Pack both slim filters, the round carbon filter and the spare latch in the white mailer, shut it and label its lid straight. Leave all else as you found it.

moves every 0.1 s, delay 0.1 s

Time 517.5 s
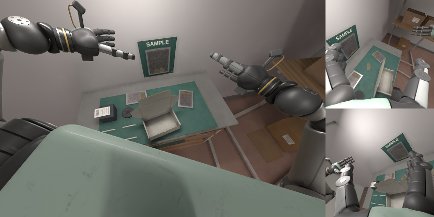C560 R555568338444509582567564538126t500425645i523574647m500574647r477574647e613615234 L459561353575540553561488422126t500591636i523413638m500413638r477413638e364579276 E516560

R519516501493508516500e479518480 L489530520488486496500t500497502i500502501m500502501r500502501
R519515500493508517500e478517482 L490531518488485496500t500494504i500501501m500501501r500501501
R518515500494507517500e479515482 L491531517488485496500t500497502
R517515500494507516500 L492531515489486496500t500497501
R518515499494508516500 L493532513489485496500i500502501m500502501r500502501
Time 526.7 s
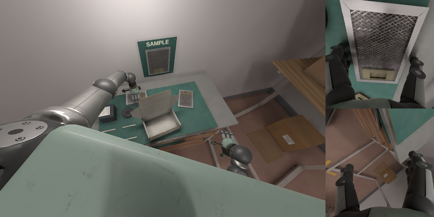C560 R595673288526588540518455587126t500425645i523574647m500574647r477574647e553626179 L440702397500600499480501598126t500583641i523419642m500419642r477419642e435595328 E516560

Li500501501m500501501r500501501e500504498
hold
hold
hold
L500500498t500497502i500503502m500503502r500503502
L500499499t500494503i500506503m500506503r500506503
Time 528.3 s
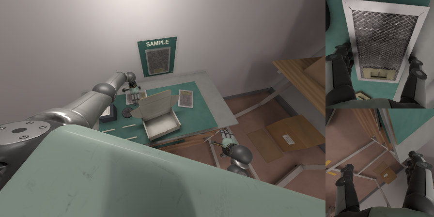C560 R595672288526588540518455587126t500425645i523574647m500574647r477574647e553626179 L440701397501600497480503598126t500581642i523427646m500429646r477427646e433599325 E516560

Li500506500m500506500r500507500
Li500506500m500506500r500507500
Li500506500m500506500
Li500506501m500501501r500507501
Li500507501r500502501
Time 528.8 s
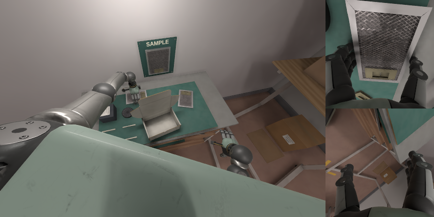C560 R595672288526588540518455587126t500425645i523574647m500574647r477574647e553626179 L440701397501600497480503598126t500582641i523435646m500435646r477435646e433599326 E516560

hold
Lt500489505i500502501m500503501r500504501
Lt500482507i500504501m500507501r500508501
Lt500477509i500508502m500511502r500512502
Lt500476508i500512502m500513502r500514502
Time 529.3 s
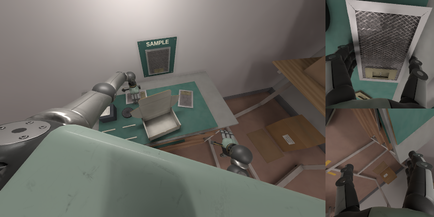C560 R595672288526588540518455587126t500425645i523574647m500574647r477574647e553626179 L440701398501600497480503598126t500580642i523436646m500435646r477436646e433599325 E516560

Lt500477507i500513502
Lt500478507
Lr500515502
L500500498
L500496498
L500491498
L500486498
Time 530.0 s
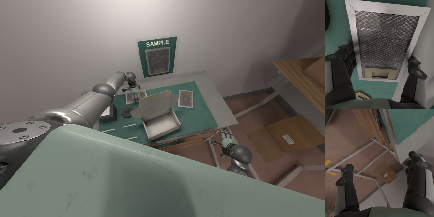C560 R595672288526588540518455587126t500425645i523574647m500574647r477574647e553626179 L439700398501600498480502598125t500579643i523436646m500436646r477436646e432599325 E516560

L501483498
L504475498500499500500
L509467499501497499500
L520466501502492497500
L532467502502487496500
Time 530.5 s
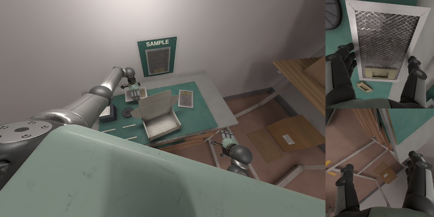C560 R595672288526588540518455587126t500425645i523574647m500574647r477574647e553626179 L441689398501600499478502597125t500579643i523436646m500436646r477436646e428601323 E516560

L541471504502484495500t500479506e519505499
L544475504502482494500
L546477503502482494500
L545477503502482494500
L545477503503482494500
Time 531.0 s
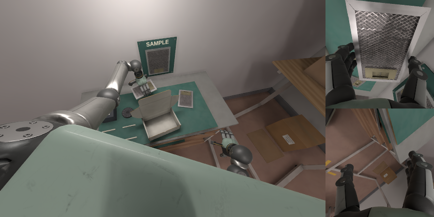C560 R595673288526588540518455587126t500425645i523574647m500574647r477574647e553626179 L462675400510599505450501587125t500579643i523436646m500436646r477436646e437605322 E516560

L545478503503482494500
L546478502503482494500
L545478501503482493500e527507491
L545480500503483493500e526508490
L545481499503483494500e523507490
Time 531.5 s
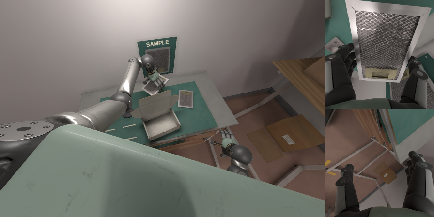C560 R595673288526588540518455587126t500425645i523574647m500574647r477574647e553626179 L487663403518597514424505565125t500579642i523436646m500436646r477436646e451608318 E516560

L544481498503482494500
L543482497503482494500
L543484495503482494500
L543485493504483493500
L542488490504483493500t500480507
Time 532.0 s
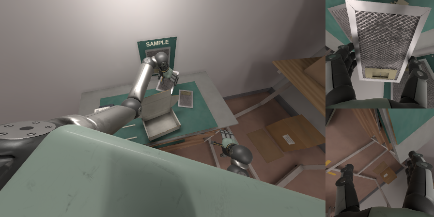C560 R595673288526588540518455587126t500425645i523574647m500574647r477574647e552626179 L511654402522594526407512536125t500579642i523436646m500436646r477436646e462612313 E516560

L541489487503483493500
L539492484503483493500
L538494480503482493500
L536497476502482493500
L533499474502484493500
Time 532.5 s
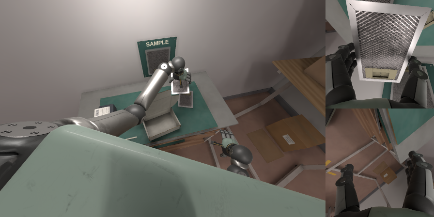C560 R595673288526588540518455587126t500425645i523574647m500574647r477574647e552626179 L533649396522589539403522505126t500580642i523437646m500437647r477437646e465616307 E516560

L520500482501490495500
hold
hold
hold
hold
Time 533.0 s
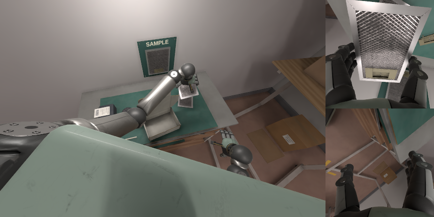C560 R594673288526588540518455587126t500425645i523574647m500574647r477574647e552626179 L543649389522587544405529489126t500580642i523437646m500437647r477437646e466617304 E516560

hold
L499498499
L498498499
hold
hold
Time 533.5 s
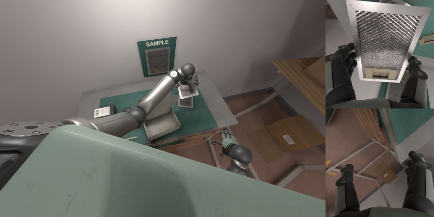C560 R594673288526588540518455587126t500425645i523574647m500574647r477574647e552626179 L543649389522587543405529490126t500580642i523437646m500437647r477437646e466618304 E516560

hold
L511501485501493497500
L524504470501485494500
L526506461500482494500
L522506460500482494500
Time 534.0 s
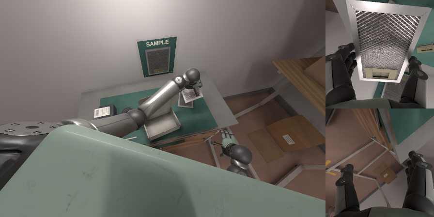C560 R595673288526588540518455587126t500425645i523574647m500574647r477574647e552626179 L549650381520586547409534477126t500580642i523437646m500437647r477437646e466619303 E516560

L518507459499482493500
L512508460498483493500
L508508459498483494500
L503508459498482494500t500480507i500512502m500510502
L497508460497482494500
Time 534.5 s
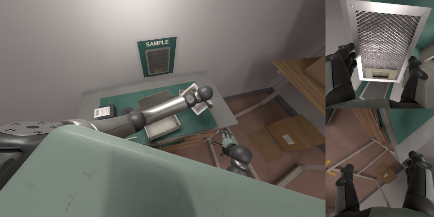C560 R595673288526588540518455587126t500425645i523574647m500574647r477574647e552626179 L557655359513585551427543447126t500580642i523437646m500437647r477437646e465621300 E516560

L491508463496483495500
L485508466495482495500
L481508469495482495500
L476507473496482496500
L472507475496482497500
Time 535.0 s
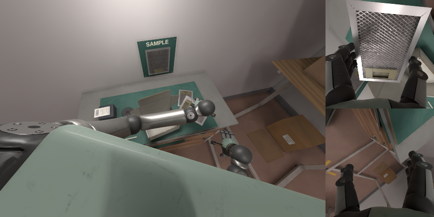C560 R594673288526588540518455587126t500425645i523574647m500574647r477574647e552626179 L551659343506587548451545425126t500580642i523437647m500437647r477437646e460623299 E516560

L469508479495482496500
L466508482495483496500
L463507484495483496500
L461507486495482497500
L459507488495482497500
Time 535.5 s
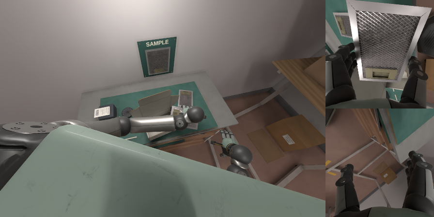C560 R595673288526588540518455587126t500425645i523574647m500574647r477574647e552627179 L534664331498591541483541410126t500580642i523437647m500437647r477437646e448626298 E516560

L458507489495482497500
L458506490495482497500
L457506490495482497500
L458505491495482497500
L460505492496483497500e470498491
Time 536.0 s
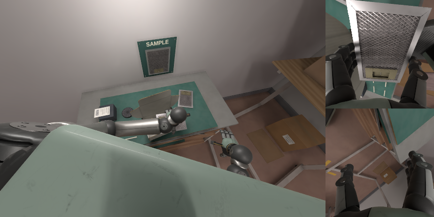C560 R595673288526588540518455587126t500425645i523574647m500574647r477574647e552627179 L509668325492595530520531407126t500580642i523437647m500437647r477437646e431627293 E516560

L470504494497487498500t500481507
L479502496498491499500
L490500498
L497500499
L499500499500500501500
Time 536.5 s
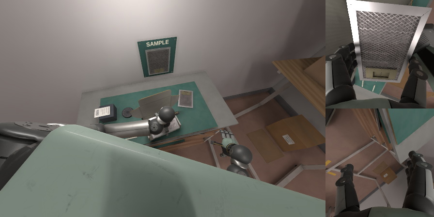C560 R595673288526588540518455587126t500425645i523574647m500574647r477574647e553627180 L498670323490597524538526411126t500581642i523438647m500437647r477438646e420627289 E516560

hold
L499499500
L497501506502500501500
L495503514504500501500
L494505519506500502500
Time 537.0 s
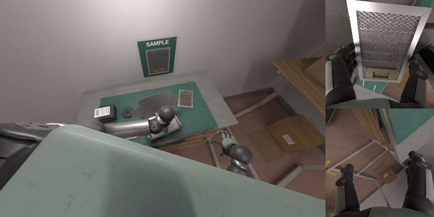C560 R595673288526588540518455587126t500425645i523574647m500574647r477574647e553627180 L496671325488596526537528412126t500581642i523438647m500438647r477438646e420626290 E516560

L493506520507500502500
L494509515505500502500
L496512510503500501500
L498515504500500500500
L499516501497500498500
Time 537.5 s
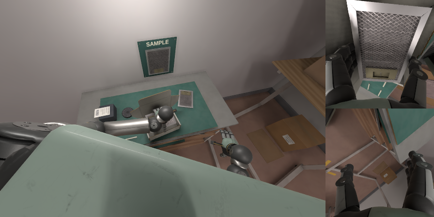C560 R595673288526588540518455587126t500425645i523574647m500574647r477574647e553627179 L494676334486593533536536414126t500581642i523438647m500438647r477438646e418625291 E516560

L501517499493500497500
L500518499492500496500
L499519498494500497500
L499519498497500499500
L501516499
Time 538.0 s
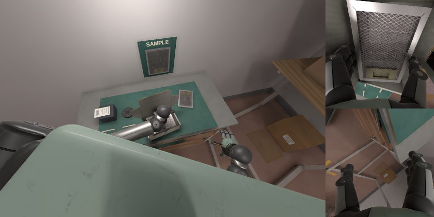C560 R595673288526588540518455587126t500425645i523574647m500574647r477574647e553627180 L494687333490597522538524411126t500581642i523438647m500438647r477438646e424633276 E516560

L501514499
L500512498
L499510498
L499506498
hold
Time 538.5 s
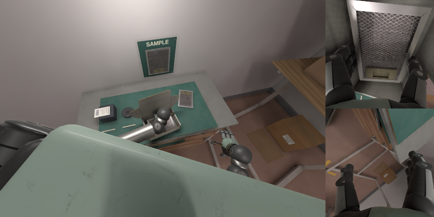C560 R595673288526588540518455587126t500425645i523574647m500574647r477574647e553627180 L494694333490597522538524411126t500581642i523438647m500438647r477438646e428634271 E516560

L500499499
hold
hold
hold
L500499499
hold
L500499500
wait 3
L500500499t500491504i500506501m500504501r500507501
L500500498t500500499i500500501m500500501r500500501
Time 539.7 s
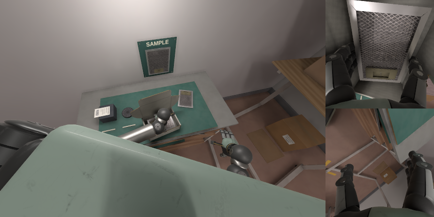C560 R595673288526588540518455587126t500425645i523574647m500574647r477574647e553627180 L494694333490597522538524411126t500581642i523438647m500438647r477438646e428635271 E516560

Lt500501500i500499500m500499500r500499500
Lr500499500
Lt500501500i500499500m500499500
Li500498500m500498500r500499500
Lt500505497i500494500m500493500r500494500
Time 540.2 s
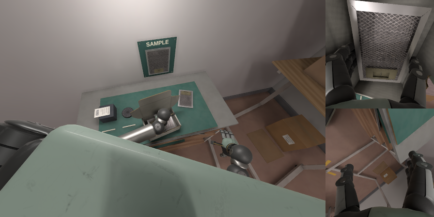C560 R595673288526588540518455587126t500425645i523574647m500574647r477574647e553627180 L494695333490597522538524411126t500582642i523436647m500436647r477436646e428635271 E516560

Li500488499m500487499r500492501
Lt500504497i500485497m500485497r500486498
Lt500504497i500486496m500485495r500486497
Li500486495m500486494r500487496
Lt500507495i500487495m500487494r500488496
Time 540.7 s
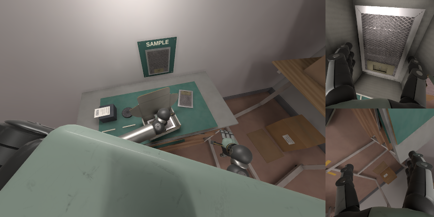C560 R595673288526588540518455587126t500425645i523574647m500574647r477574647e553627180 L494694333490597521538523410126t500578643i523428647m500429648r477428647e428635271 E516560

Lt500509494i500488495m500488494r500489495
Lt500511493m500488495r500489495
Lt500511494i500488495
Lt500511495i500488494m500488495r500489495
Lt500510496m500488494r500489494
Lt500509496i500487493r500488494
